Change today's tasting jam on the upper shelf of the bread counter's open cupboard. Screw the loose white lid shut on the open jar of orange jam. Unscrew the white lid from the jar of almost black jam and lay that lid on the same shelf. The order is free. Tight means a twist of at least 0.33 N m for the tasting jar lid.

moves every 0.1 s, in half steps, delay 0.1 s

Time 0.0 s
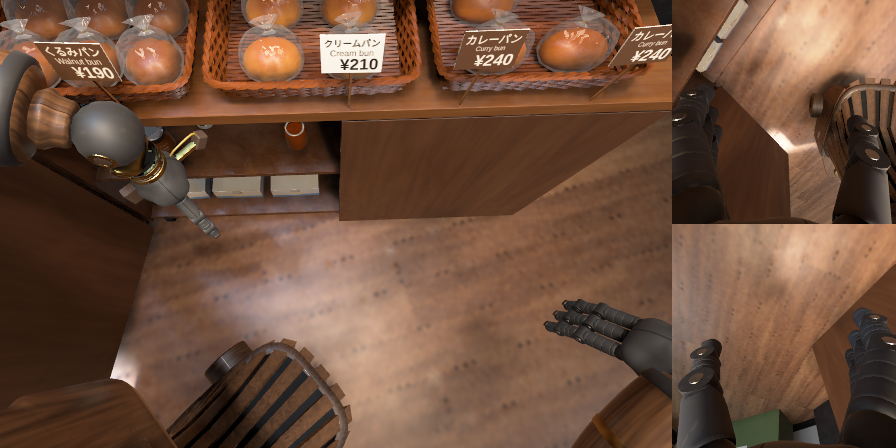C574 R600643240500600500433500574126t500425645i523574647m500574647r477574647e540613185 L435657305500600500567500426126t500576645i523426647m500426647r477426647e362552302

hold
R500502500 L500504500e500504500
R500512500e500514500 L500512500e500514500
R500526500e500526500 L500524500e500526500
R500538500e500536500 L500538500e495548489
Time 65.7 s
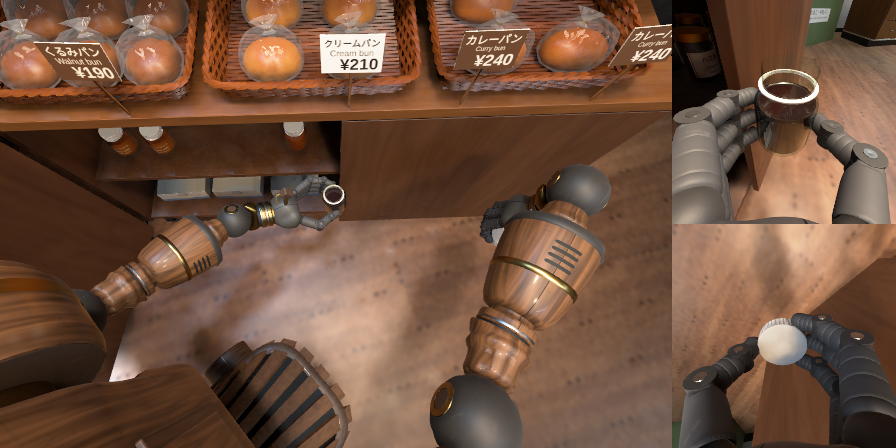C574 R588680296500600500425500566041t500469644i523516646m500528646r477517646e541618224 L496709326593521530531500405050t500535644i523468647m500467647r477468646e393656253

R499500498500600500500 L410490550501482498500
R500498500500600500500 L413492551499480498500
R500498500500600500500 L416494555500478500500
R500500500500600500500 L418492556502478499500
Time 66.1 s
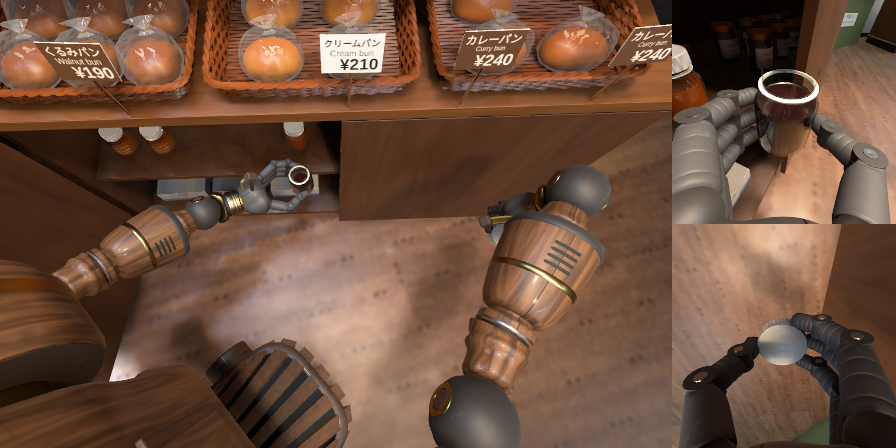C574 R588680296500600500492500600041t500469644i523516646m500528646r477517646e541619224 L476708338588521543544499410050t500535644i523468647m500467647r477468646e380648258

R499500498500598500500 L421494558502476499500
R499498498502598499500 L421494559500474500500
R500498500502600499500 L422494561500474500500
R500500500500598500500 L424496563502472499500
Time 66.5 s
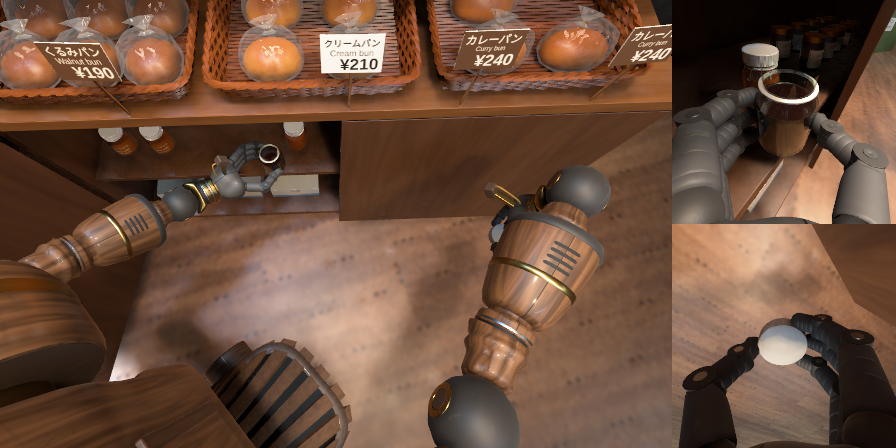C574 R588681296500600500563500578041t500469644i523516646m500528646r477517646e541619223 L458706351579521558559500419050t500535644i523468647m500467647r477468646e373641263

R502504506504568501500 L427496564501470498500
R501510512511532503500 L429496566501468498500
R503516520516518506500 L431498565500466500500
R505518526521518507500 L435498566500464500500
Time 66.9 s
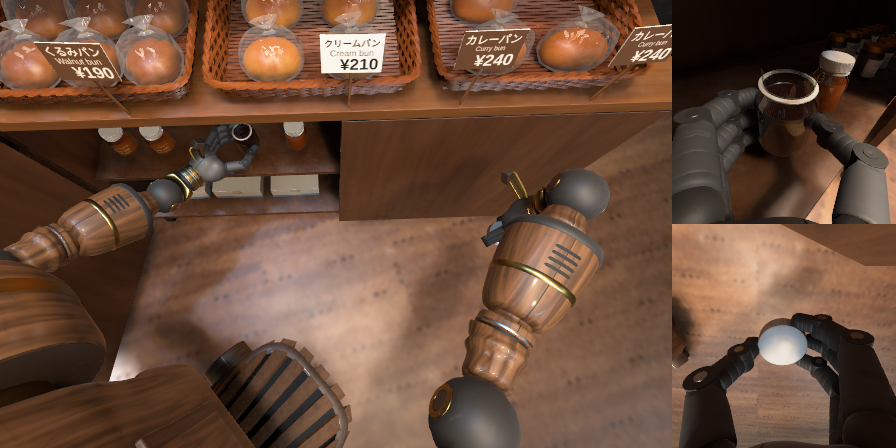C574 R588682298499600505590498544041t500469644i523516646m500528646r477517646e541619223 L441706366564521574575499434050t500535644i523468647m500467647r477468646e370638267

R504522530524520506500 L441498562502464499500
R505524532527522507500 L444500561502464499500
R503522532527524509500 L448502560502464499500
R503522532527524509500 L450502558500462500500
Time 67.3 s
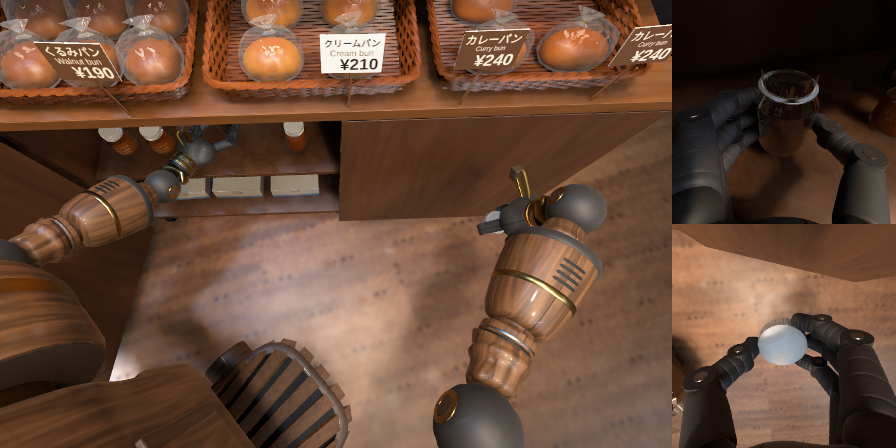C574 R589687305496597524596497529041t500469644i523516646m500528646r477517646e543621221 L428706380543521588590499456050t500535644i523468647m500467647r477468646e372638271

R502522531527524509500 L454504557500460500500
R504518528526524511500 L455504556501462502500
R502516529526524511500 L459506555501462502500
R502516529526526509500 L461506553502462499500
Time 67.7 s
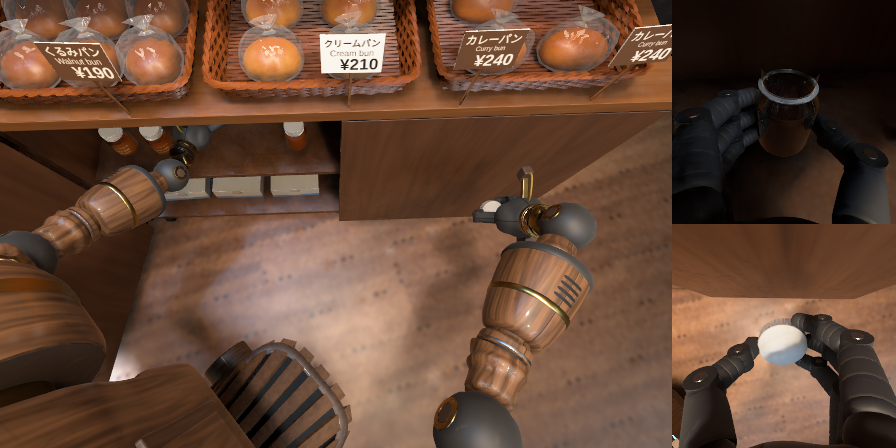C574 R589692312495590544600501510041t500469644i523516646m500528646r477517646e543624218 L417707393517521596599500483050t500535644i523468647m500467647r477468646e378641274

R501516525526526509500 L461506553502462499500
R500512523524526512500 L463508552500462500500
R502512520522524511500 L469512546500468500500
R503510518519520509500 L477514538500476500500
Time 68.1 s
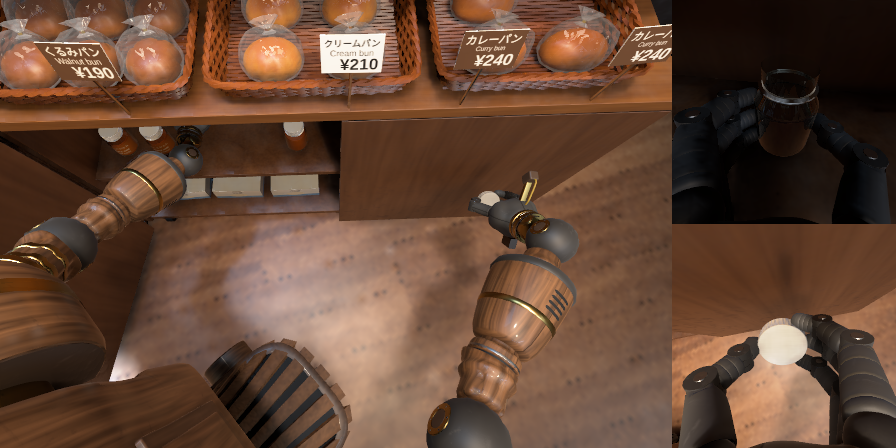C574 R589695319498580560599509491041t500469644i523516646m500528646r477517646e542628216 L408709404490521597599500510050t500535644i523468647m500467647r477468646e391645281

R499508511514514506500 L488514524500486500500
R500504506511512503500 L496512514t500470490i500516496m500517496r500517496
R499500504507508502500 Lt500487498i500507499m500507499r500507499
Lt500501500i500499500m500499500r500499500
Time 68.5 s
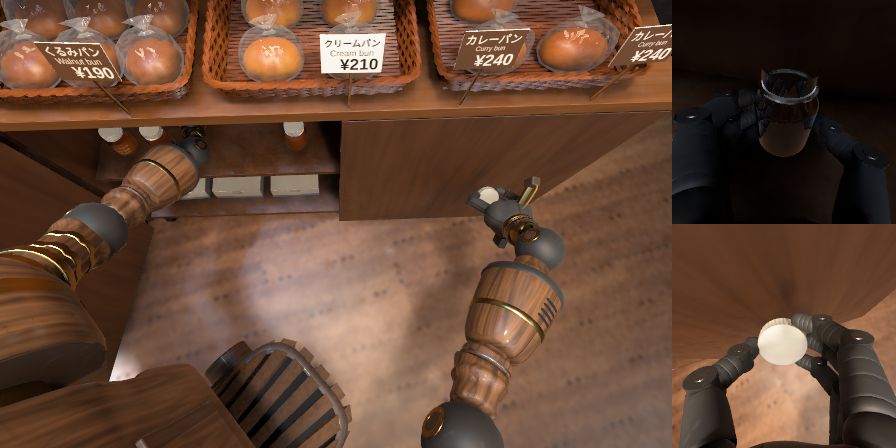C574 R590697321502574568597515481041t500469644i523516646m500528646r477517646e541630214 L405713409482521596598500519050t500535644i523468647m500467647r477468646e402646288

R500500500 L502500499t500502500i500498500m500498500r500498500
Lt500503500i500497500m500497500r500497500
Lt500503500i500496500m500496500r500496500
Lt500507500i500492500m500493500r500492500
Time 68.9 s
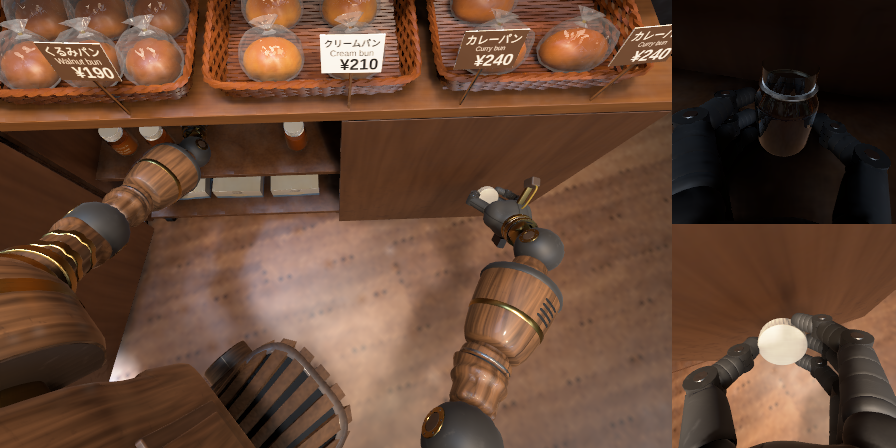C574 R590697321502573568597515481041t500469644i523516646m500528646r477517646e541630214 L405713409482521596598500519056t500538645i523465647m500464647r477465647e403646288

Lt500505500i500494500r500494500
Lm500496500
hold
hold
R500498500
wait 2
L501498487t500502500i500498500m500498500r500497500
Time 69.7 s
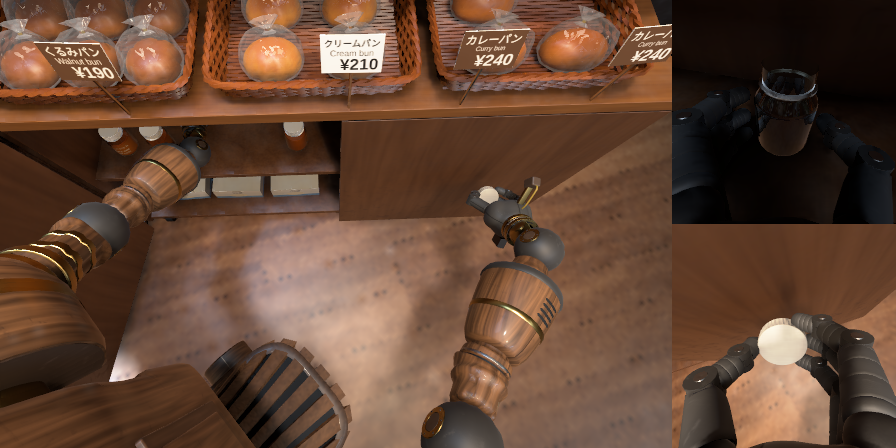C574 R590696321502573568597515481041t500469644i523516646m500528646r477517646e541630214 L405713409482521596598500519067t500543645i523459647m500459647r477459647e403646288

L505496474t500504500i500496500m500496500r500495500
L511490457502502501500t500504500i500496500r500496500
L520482445505508505500
L534470435508516508500
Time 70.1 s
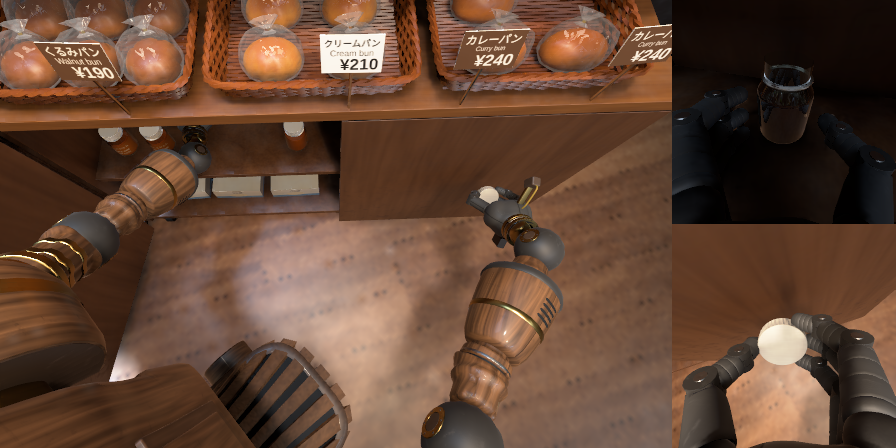C574 R590696321502573568597515481041t500469644i523516646m500528646r477517646e541630214 L407712404482520596598500518072t500545645i523456647m500456647r477456647e397647283

L547458429513524511500
L553454429518528512500
L554454433520530511500
L556456434520530511500
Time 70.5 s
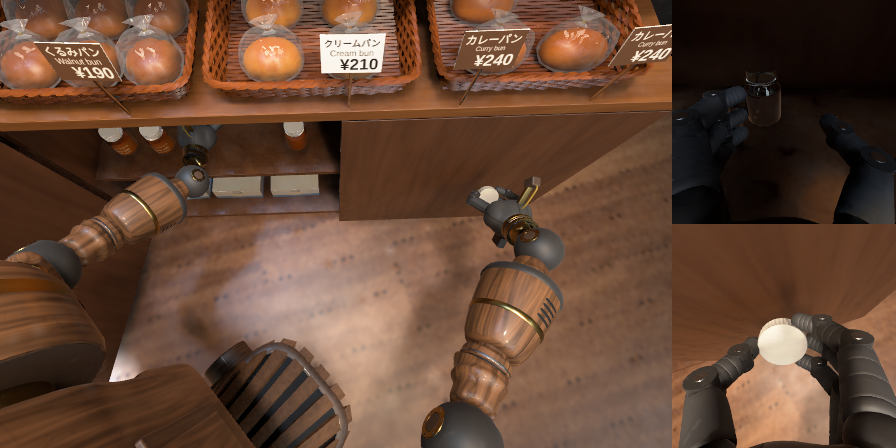C574 R590696321502573568597515481041t500469644i523516646m500528646r477517646e541630214 L416703388496511599600507503074t500546645i523455647m500455647r477455647e384646271

L559458436520530511500t500495500i500504500m500504500r500504500
L563462435520532511500i500505500m500505500r500505500
L567466434519532509500t500495500r500505500
L571470434519532509500t500496500i500505500m500505500r500505500
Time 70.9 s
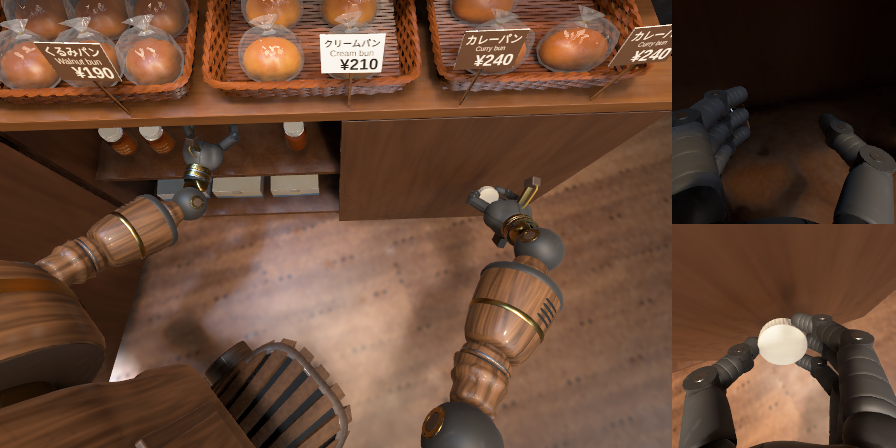C574 R590696321502573568597515481041t500469644i523516646m500528646r477517646e541630214 L430694374519497598597516482069t500544645i523457647m500457647r477457647e376645262

L573474436519530509500t500492500
L578478437517530508500t500498500i500502500r500502500
L580482436517530508500t500493500i500504500m500504500r500504500
L580482438517530508500t500501500i500501500m500501500r500501500
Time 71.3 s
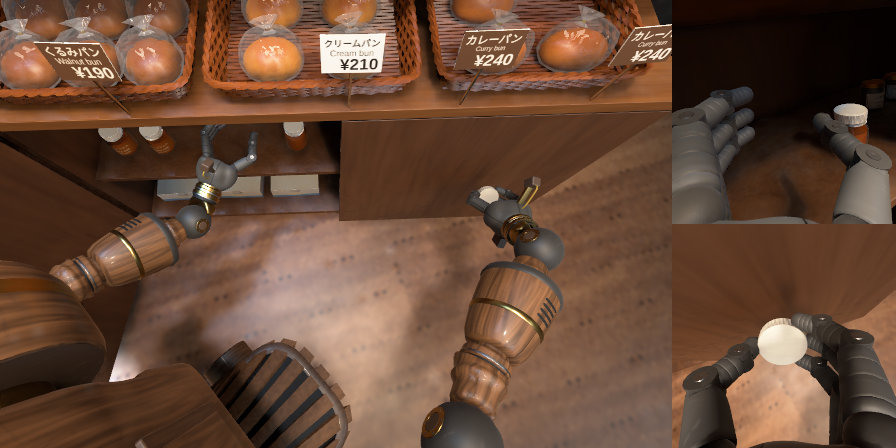C574 R590696321502573568597515481041t500469644i523516646m500528646r477517646e541630214 L447688359541487590589526464059t500538645i523462647m500462647r477462647e376646254

L580484438515528510500
L581486440515528510500i500499500m500499500r500499500
L583486441513528509500
L586484443513526509500r500499500
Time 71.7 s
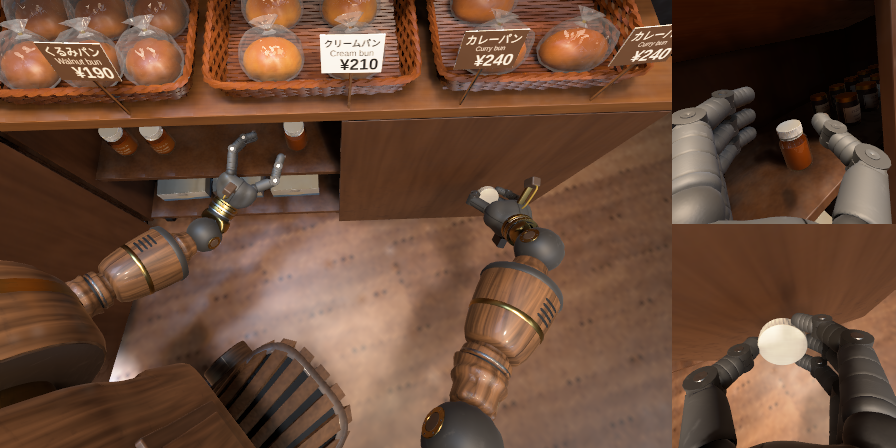C574 R590696321502573568597515481041t500469644i523516646m500528646r477517646e541630214 L465684345560480578578538450058t500538645i523463647m500463647r477463647e379649248

L587484447515526510500
L590484450515526510500
Rm500479493 L591484454513526511500
L593482461514524513500
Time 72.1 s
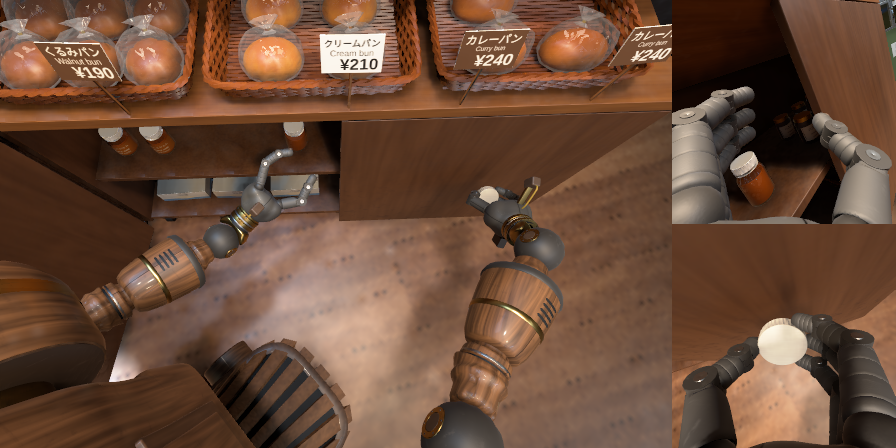C574 R590696321502573568597515481041t500469644i523516646m500528646r477517646e541630214 L484680332574477563565549441059t500539645i523463647m500463647r477462647e386653243

L595480467514524513500
L593480476512522513500
L591482483512520513500
L589484490511518511500
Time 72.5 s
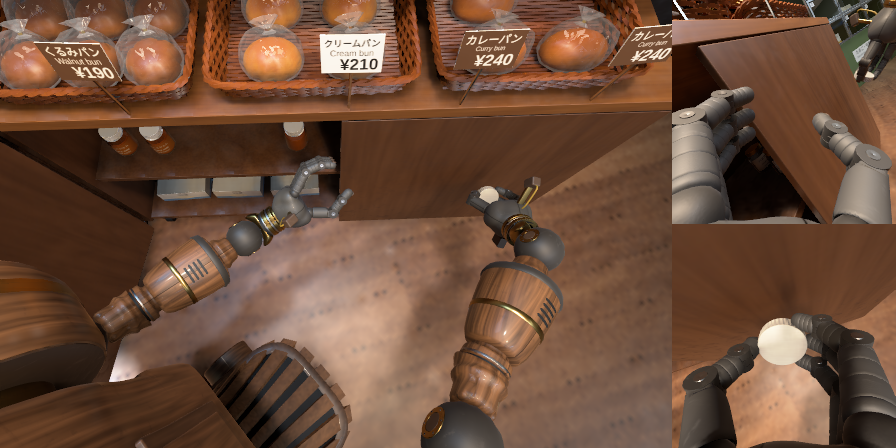C574 R590696321502573568597515481041t500469644i523516646m500528646r477517646e541630214 L505676324586478547549560437059t500539645i523463647m500463647r477462647e396657242

L586484497510516512500
L582486504508514514500
L579490507509514516500
L576492506509514516500
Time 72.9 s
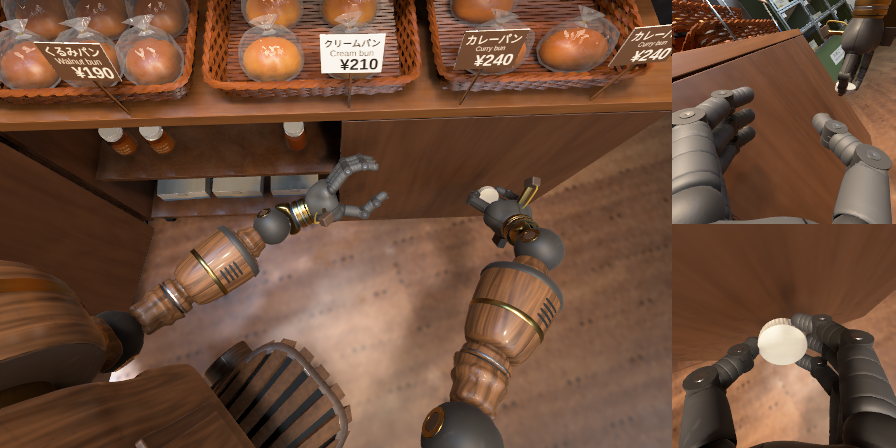C574 R590696321502573568597515481041t500469644i523516646m500528646r477517646e541630214 L524673322592483535536569438059t500539645i523463647m500463647r477462647e409661246

L574496506509512516500
L572504507510510520500
L571510507508510523500
L566518504509512524500
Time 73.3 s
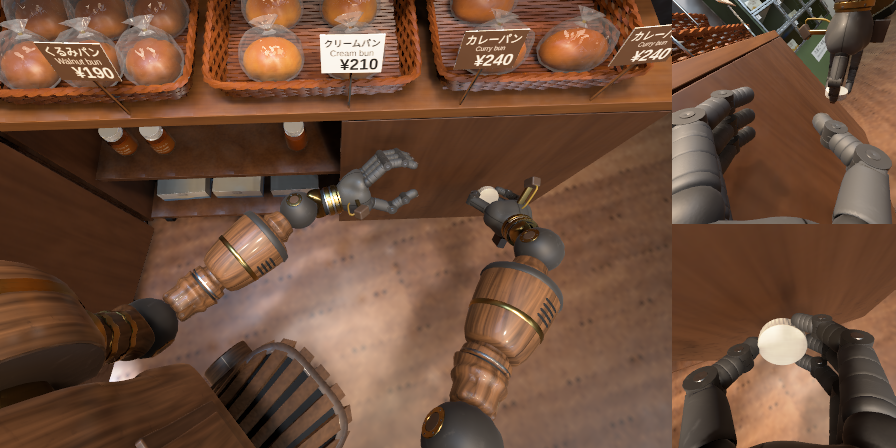C574 R590696321502573568597515481041t500469644i523516646m500528646r477517646e541630214 L541672323596493526521577440059t500539645i523463647m500463647r477462647e423662251

L565526503510512528500
L565534501511512530500
L564540499511512532500
L562546497512512534500
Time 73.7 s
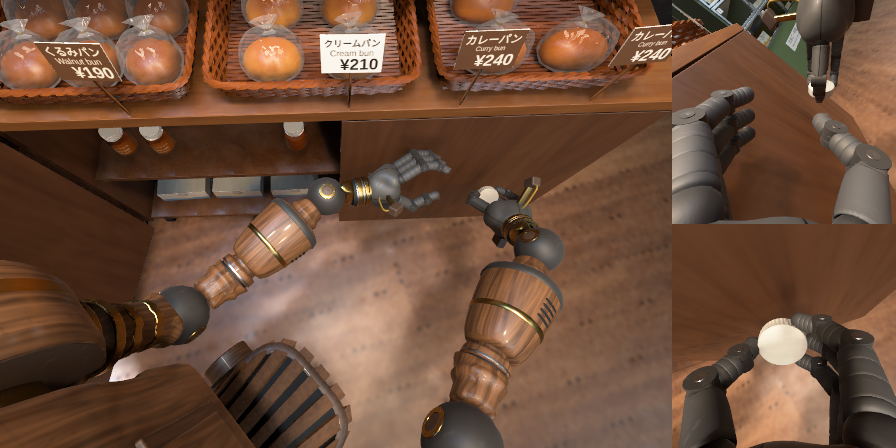C574 R590696321502573568597515481041t500469644i523516646m500528646r477517646e541630214 L556678324598511517500584445059t500539645i523463647m500462647r477462647e437661256

L559548496512512534500
L557548495511512530500
L556542493509510526500
L552530492505508519500
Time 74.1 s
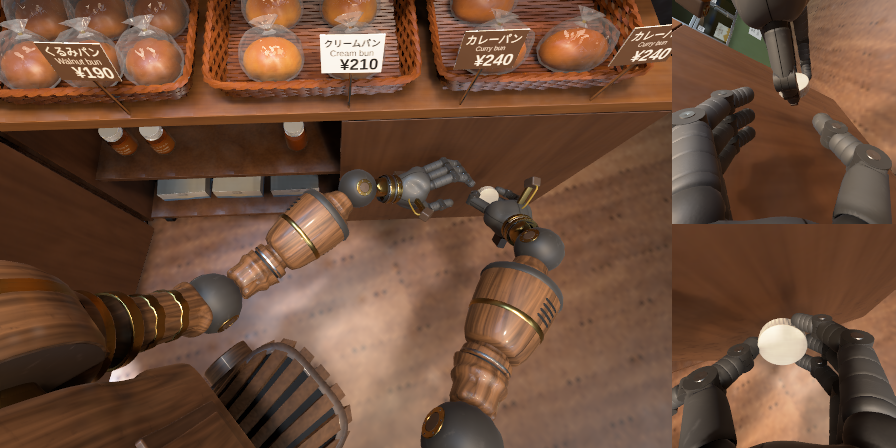C574 R590696321502573568597515481041t500469644i523516646m500528646r477517646e541630214 L570689323594533510475585454059t500539645i523463647m500462647r477462647e451657261

L543518492503504512500
L526508495
hold
hold
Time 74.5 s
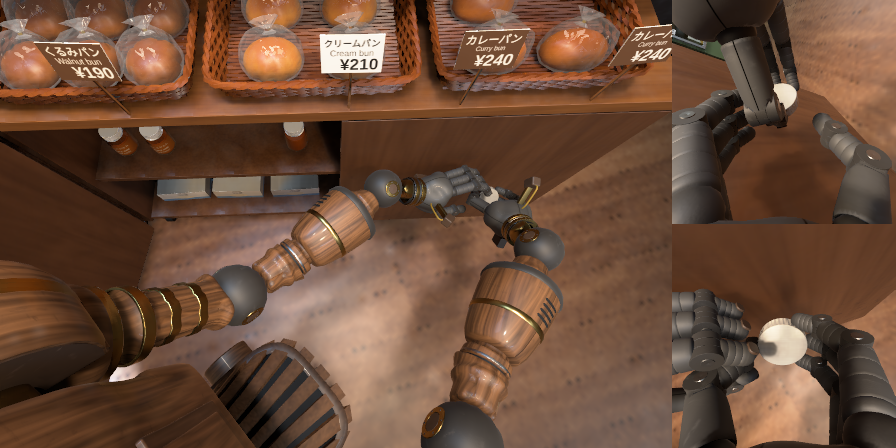C574 R590697321502573568597515481041t500469644i523516646m500528646r477517646e541630214 L579694321590542508465583457059t500539645i523463647m500462647r477462647e461653263

hold
L513500496t500499500i500501500m500501500r500501500
L528504494
L533504493
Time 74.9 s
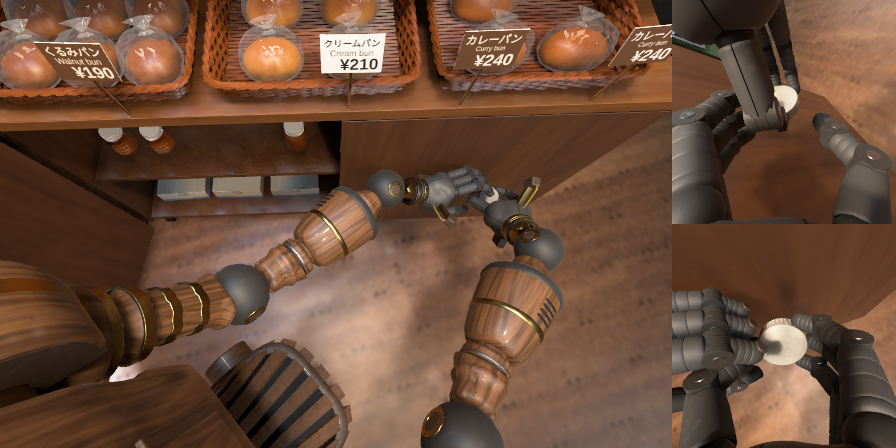C574 R590696321502573568597515481041t500469644i523516646m500528646r477517646e541630214 L581695321591542508465584457059t500539645i523463647m500463647r477463647e462653263

L533504493
L528502494
L521502494
hold
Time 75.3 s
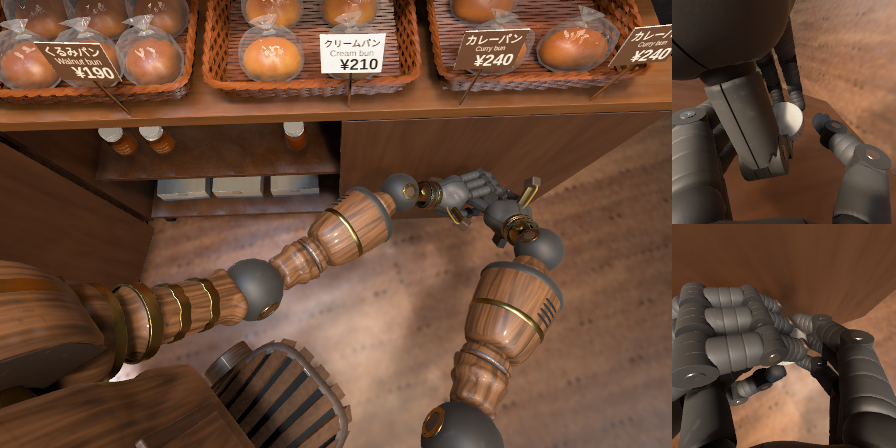C574 R590696321502573568597515481041t500469644i523516646m500528646r477517646e541630214 L588696320590542508465583457058t500539645i523463647m500463647r477463647e468649265

L502498499
hold
Lt500496500i500504500m500504500r500504500
Lt500490500i500510500m500505500r500510500
Lt500495500i500505500m500505500r500505500
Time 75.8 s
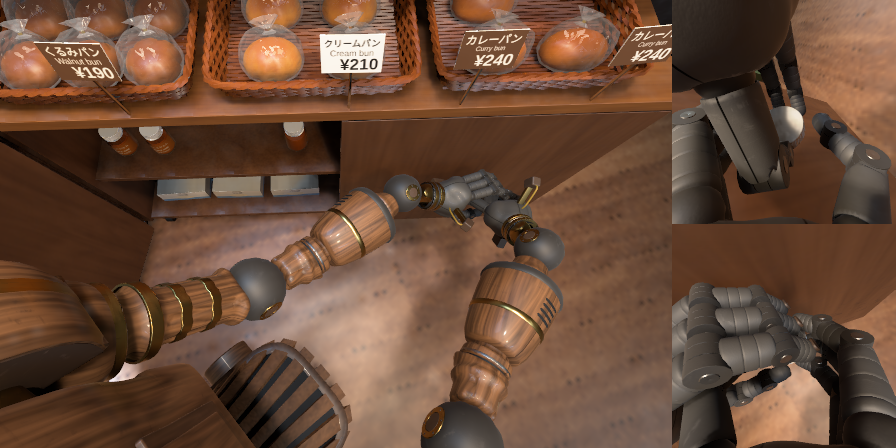C574 R590696321502573568597515481041t500469644i523516646m500528646r477517646e541630214 L588696319590542508465583457057t500538645i523464647m500464647r477463647e469648265

Lt500495500i500505500m500505500r500505500
Lt500496500i500504500m500506500r500500499
Lt500497500i500502500m500502500r500502500
Lt500489498i500506499m500505499r500506499
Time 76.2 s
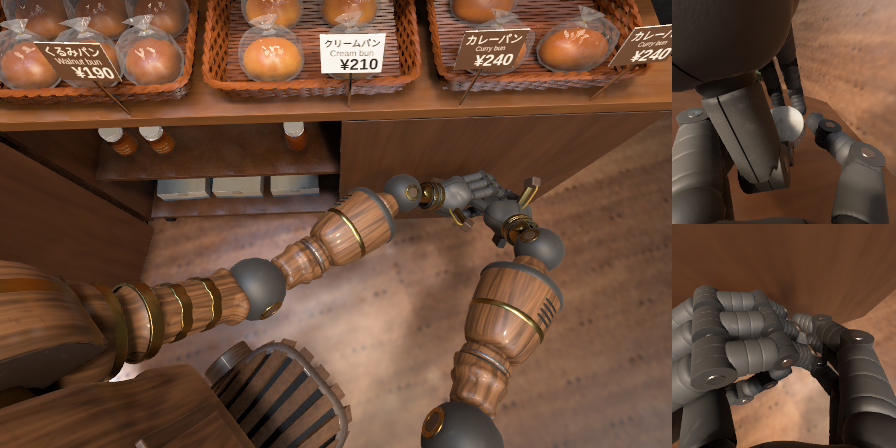C574 R590697321502573568597515481041t500469644i523516646m500528646r477517646e541630214 L588696319590542508465583457045t500532645i523471647m500470647r477469647e469648265

Lt500481494i500509497m500508497r500511498
Rt500525492i500486495m500484496r500487496 Lt500486495i500507498m500506498r500509498
Rt500509498i500495498m500494499r500495499 Lt500488497i500506499m500506499r500512498
Rt500499500i500501500m500501500r500501500 Lt500493499i500501501m500502501r500511499
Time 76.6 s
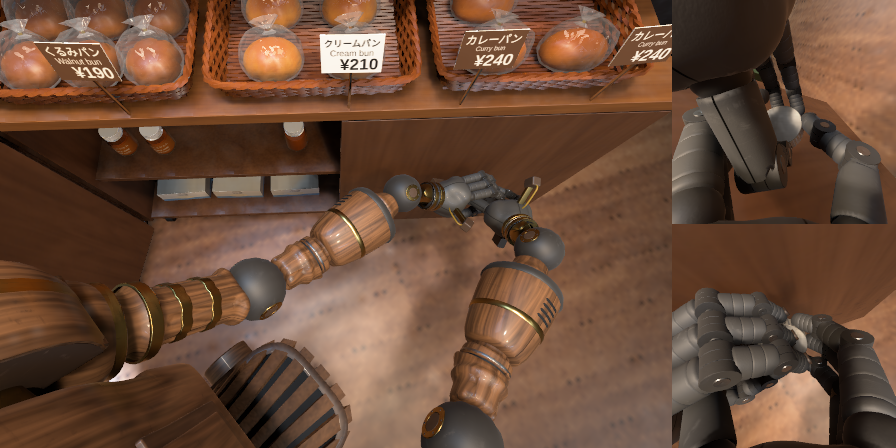C574 R590696321502573568597515481041t500469644i523516646m500528646r477517646e541630214 L588696319590542508465583457031t500525644i523478645m500477645r477469647e469648265

Rt500498500i500502500m500502500r500502500 Lt500496500i500499501m500499501r500509499
Rt500497500i500503500m500503500r500503500 Lt500498500i500497501m500497501r500508499
Rt500496500i500504500m500504500r500504500 Lt500498500r500507499
Rt500490500i500519500m500510500r500519500 Lt500499500i500497501m500497501r500506499
Rt500493500i500522499m500507500r500522499
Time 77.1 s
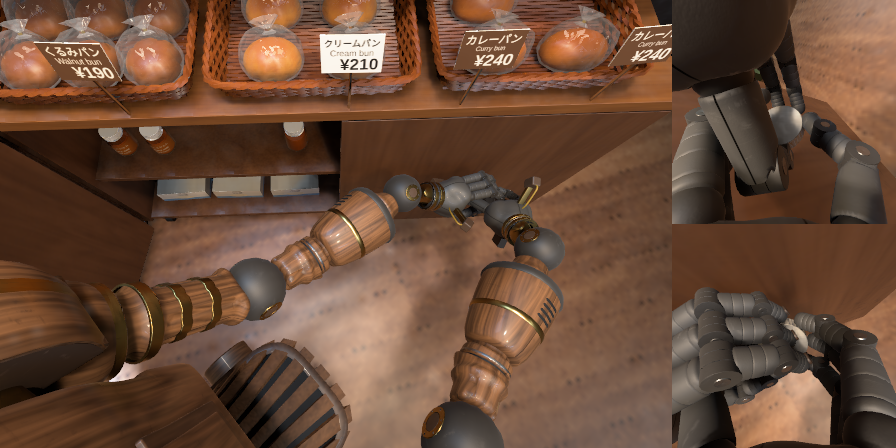C574 R590696321502573568597515481048t500465644i523520646m500531647r477520646e541630214 L588696319590542508465583457033t500527645i523478646m500476646r477469647e469648265

Rt500497500i500518499m500503500r500517499 Lt500499499i500498500m500498500r500505499
Rt500502500i500506500r500506500 L500500500m500498500
R499498498i500499500m500499500r500499500
R499496488i500497501 Lt500499500i500499500
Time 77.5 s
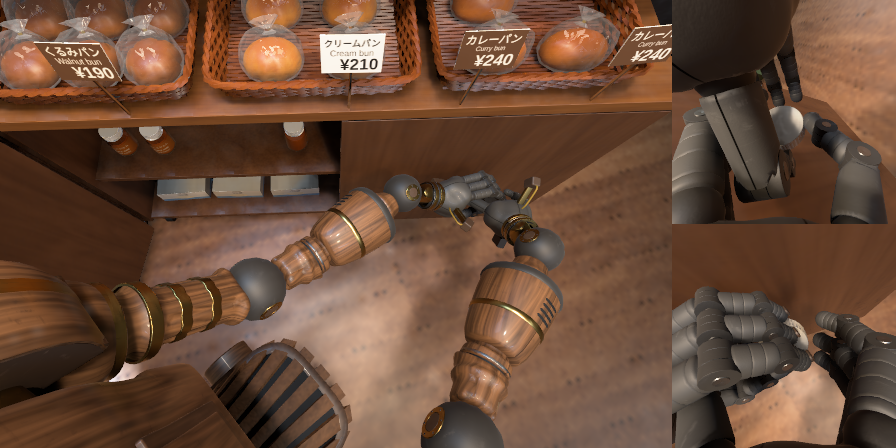C574 R590696321502573568597515481060t500460645i523539646m500537647r477539646e541630214 L588696319590542508465583457037t500529645i523476646m500474646r477470647e469648265

R497492476r500498500 Lt500496499m500501500r500505499
R507488465 Lt500494499i500501500r500506499
R517486458 Lm500502500
R524484458
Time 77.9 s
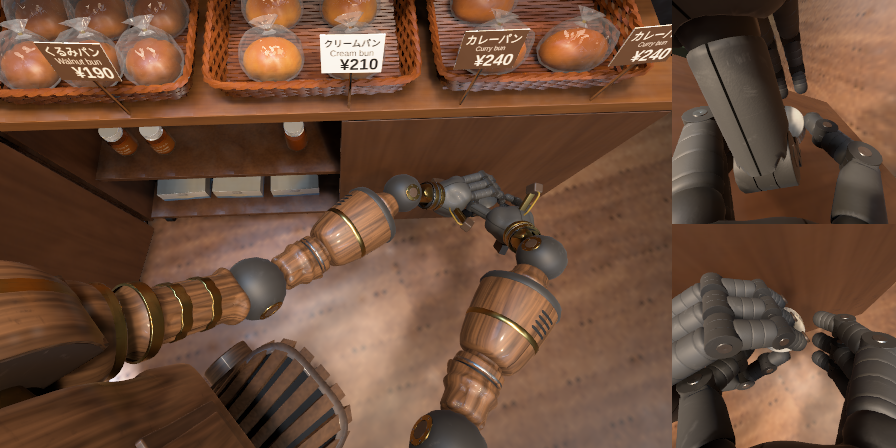C574 R590695316502573568597515481057t500461645i523537647m500537647r477537646e538636210 L588696319590542508465583457037t500529645i523475646m500474646r477470647e469648265

R523484464 Lt500496499
R515488479 Lt500497499m500499500r500505499
Lt500498500i500499500
Lt500499500
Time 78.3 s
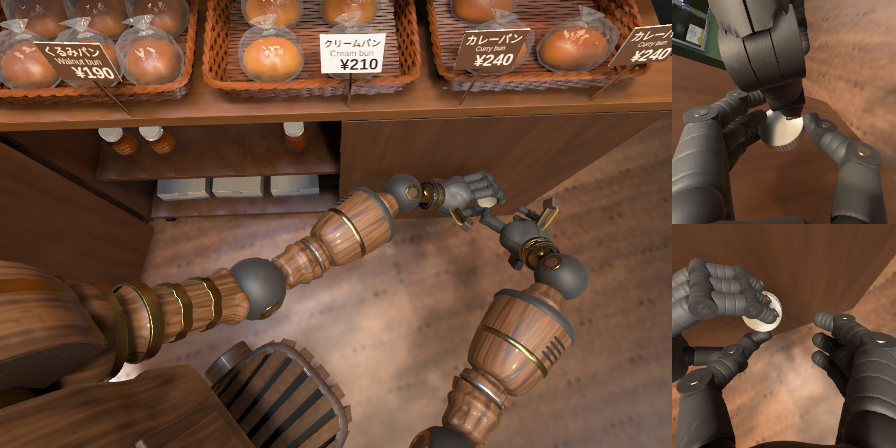C574 R595692309502573568597515481057t500462645i523536647m500537647r477537646e538640205 L588696319590542508465583457035t500528645i523476646m500475646r477470647e469648265

Lm500499500r500504499
L496498501m500499500
L479498506
L457500510498498499500
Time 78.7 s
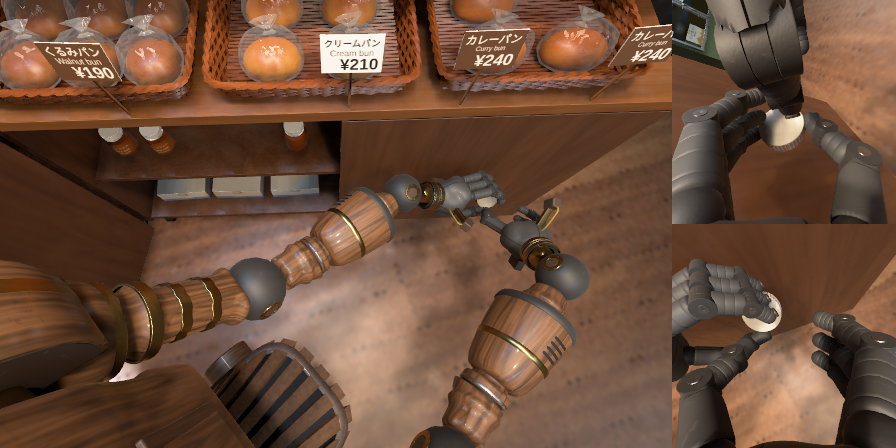C574 R595692309502573568597515481057t500462645i523536647m500537647r477537646e538640205 L588696319590542508465583457038t500529645i523475646m500474646r477470647e469648265

L433502513492496494500t500497499
L416504511489494491500r500504499
L403506509487490489500
L394506507486488487500m500501500r500505499
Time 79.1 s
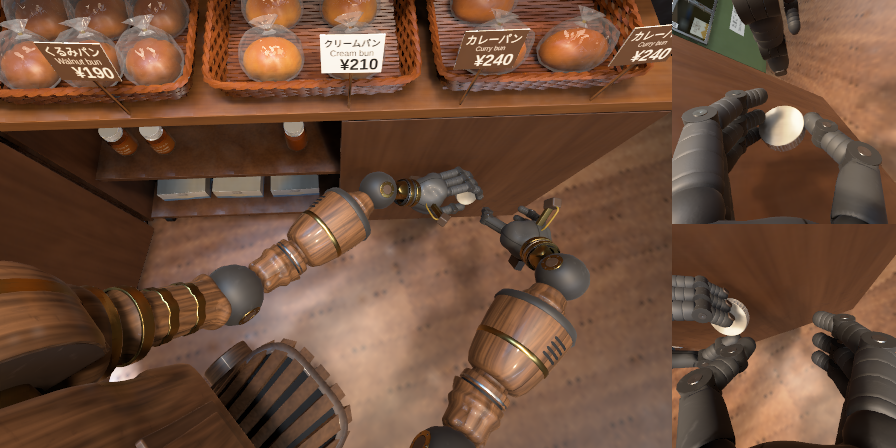C574 R595692309502573568597515481057t500462645i523536647m500537647r477537646e538640205 L574696322592539509469582452038t500529645i523475646m500473646r477470647e457655263

L391508505484490488500t500496499i500501500
L391510504484490488500t500495499
L392510501485488490500r500506499
L393512497485488490500t500496499
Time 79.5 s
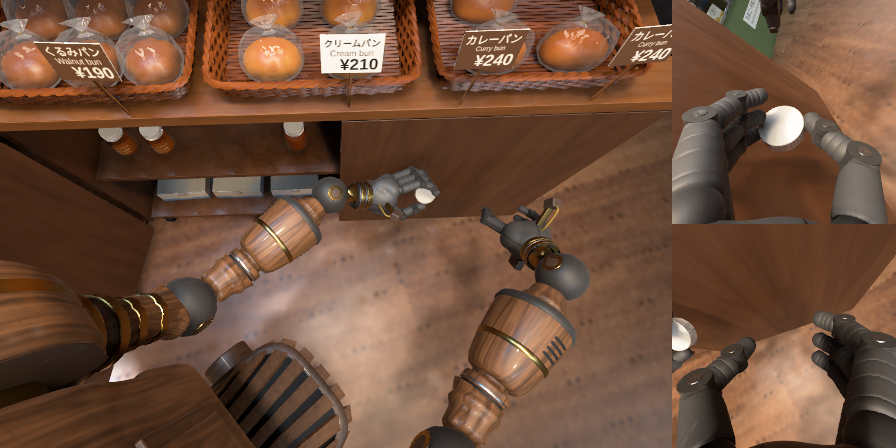C574 R595692309502573568597515481057t500462645i523536647m500537647r477537646e538640205 L550698323594533512481578441037t500529645i523476646m500474646r477470647e435661258

L394514492485490492500r500505499
L392518493486490494500t500497500
L393518495486490494500t500498500i500499501
L394518499486490496500m500499500
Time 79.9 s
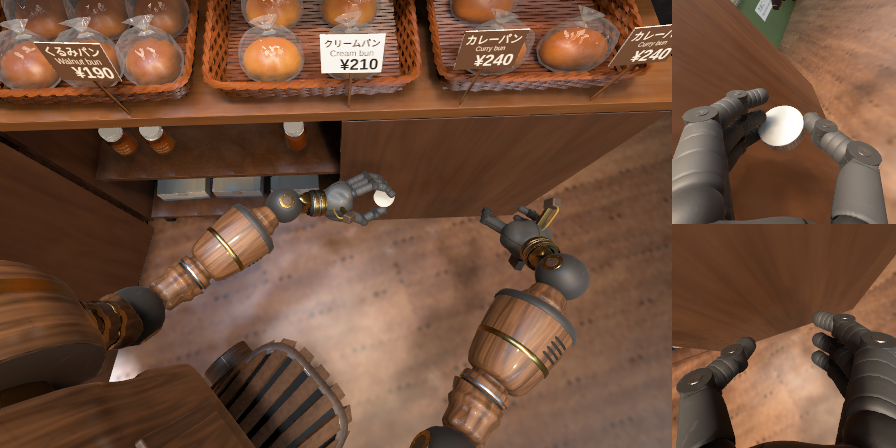C574 R595692309502573568597515481057t500462645i523536647m500537647r477537646e538640205 L526701322594529516490571431036t500528645i523476646m500474646r477470647e413661255

L396516506485490498500i500499500
L397516516485488500500t500498500r500504500
L397514527485486500500
L401512538485486500500
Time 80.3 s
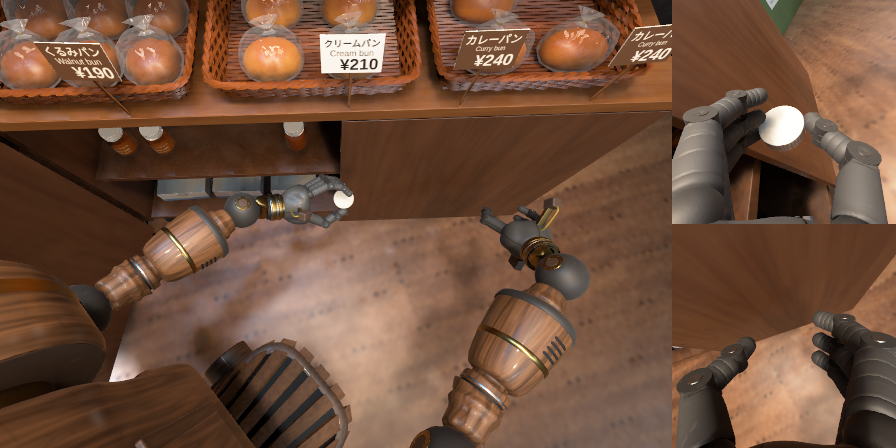C574 R595692309502573568597515481057t500462645i523536647m500537647r477537646e538640205 L503705324593530521497563422038t500529645i523475646m500474646r477470647e392655256

L406510549484486500500t500498499
L410510556484484502500r500503499
L416506563486482502500i500499500
L419504568488482501500
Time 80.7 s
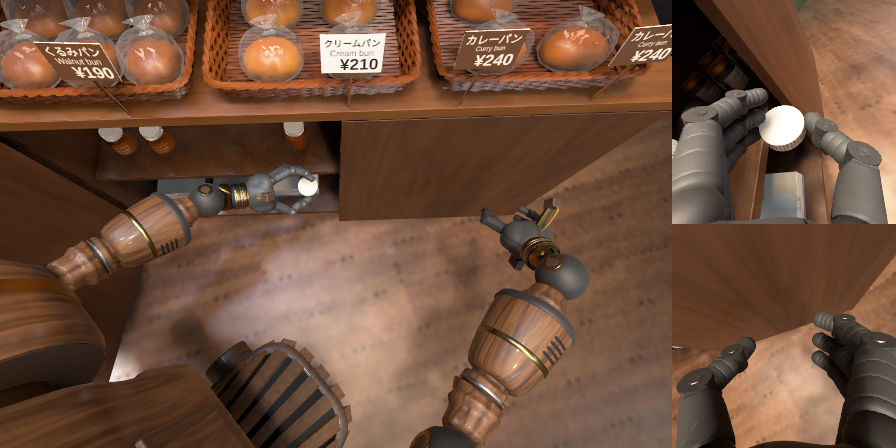C574 R595692309502573568597515481057t500462645i523536647m500537647r477537646e538640205 L481708334590534527506553415038t500529645i523475646m500473646r477470647e379646263

L428504576487480499500t500496499i500501500r500504499
L436504582487478499500t500494499i500502500m500501500r500505499
L446502590489476499500m500502500r500506499
L454502596491474498500t500494499
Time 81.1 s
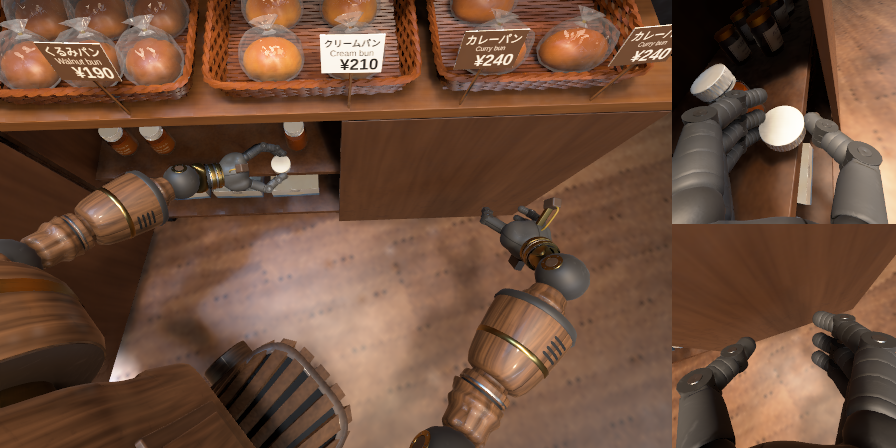C574 R595692309502573568597515481057t500462645i523536647m500537647r477537646e538640205 L465709351585537536518544412038t500529645i523475646m500473646r477470647e374639272

L466504601491474496500t500496499m500501500
L475506603493472496500t500497499m500499500r500505499
L482508600493472496500t500498500i500499500
L488508597495474495500t500499500
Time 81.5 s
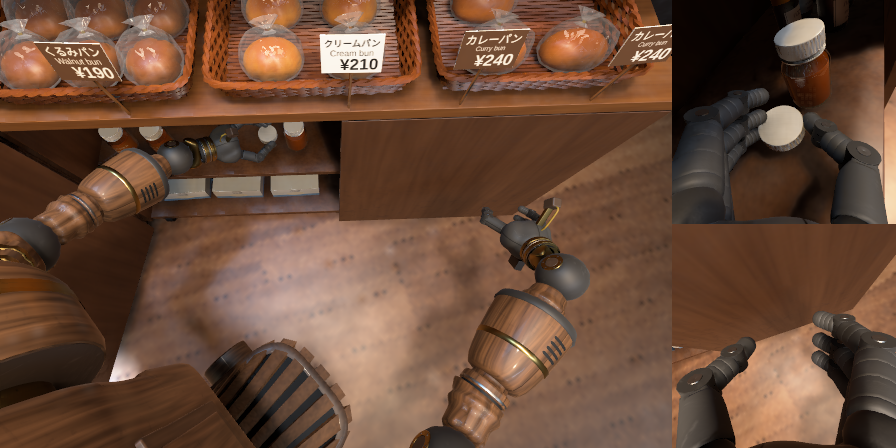C574 R595692309502573568597515481057t500462645i523536647m500537647r477537646e538640205 L456710374578538550537537415036t500528645i523476646m500475646r477470647e381640280

L494512583495478495500m500499500r500504499
L496516561495482497500i500499500
L497518534498488499500m500499500
L497518513t500499500r500503500
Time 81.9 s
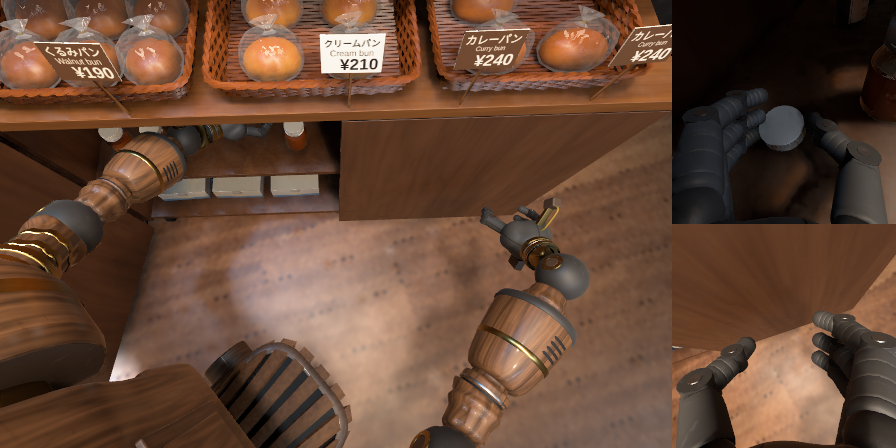C574 R595692309502573568597515481057t500462645i523536647m500537647r477537646e538640205 L454713392570538560552532420038t500529645i523476646m500474646r477470647e395643288

L501512502r500501500
Lt500501500r500499500
Lt500502500i500498500m500498500r500498500
Lt500504500i500496500m500496500r500497500
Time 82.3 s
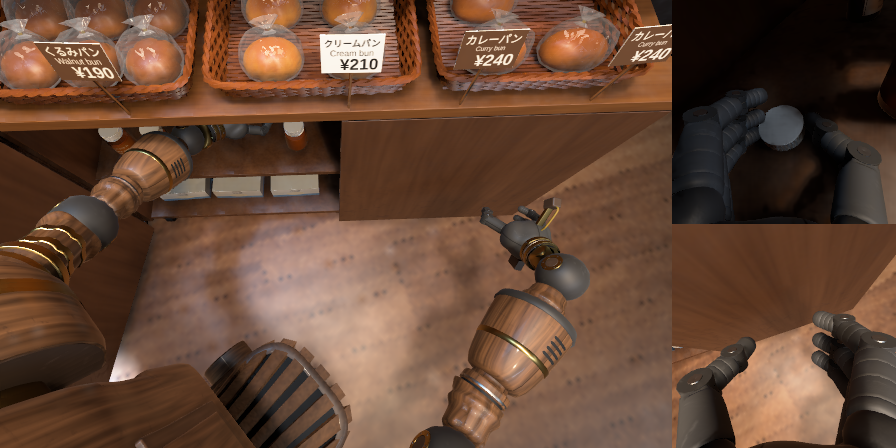C574 R595692309502573568597515481057t500462645i523536647m500537647r477537646e538640205 L454715394569538562553531421038t500529645i523475646m500473646r477470647e399643290

Lt500506500i500495500m500495500r500496500
Lt500510500i500491500m500492500r500493500
Lt500511500i500492500m500494500r500496500
Lt500511500r500498500
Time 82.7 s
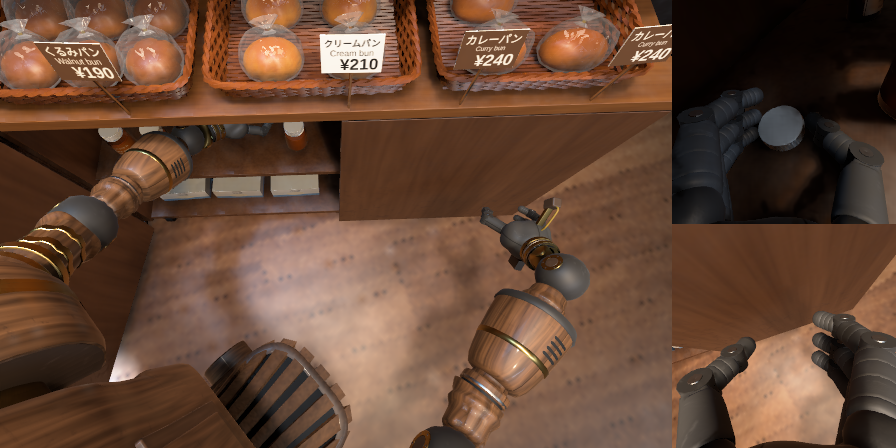C574 R595692309502573568597515481057t500462645i523536647m500537647r477537646e538640205 L454715394569538562553531421046t500532645i523470646m500468647r477465647e399643290

hold
Lt500509500
hold
hold
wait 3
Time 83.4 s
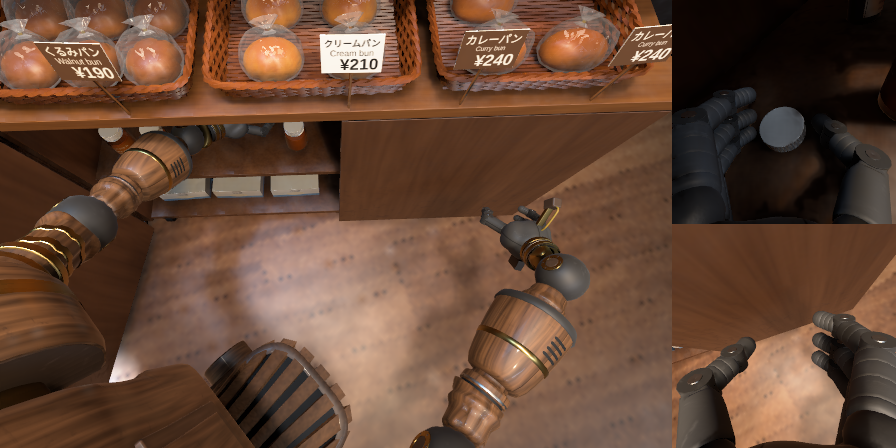C574 R595692309502573568597515481057t500462645i523536647m500537647r477537646e538640205 L454715394569537562554531421056t500538644i523465646m500465646r477463647e399643290

R500502500
hold
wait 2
L497494497t500506501
L493482490
